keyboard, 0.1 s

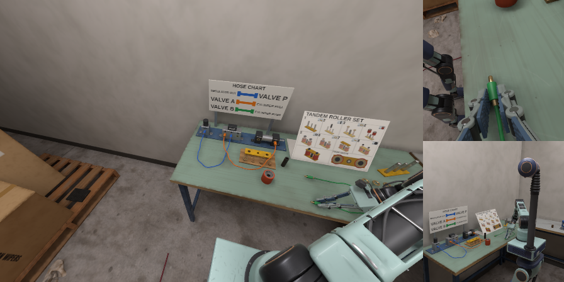R 538 693 275, -67 73 16, 23 0 97, 14. Base. Head 14 45. Camera 717, 0 70 71, 100 0 0

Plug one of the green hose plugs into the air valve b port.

> r3 x14
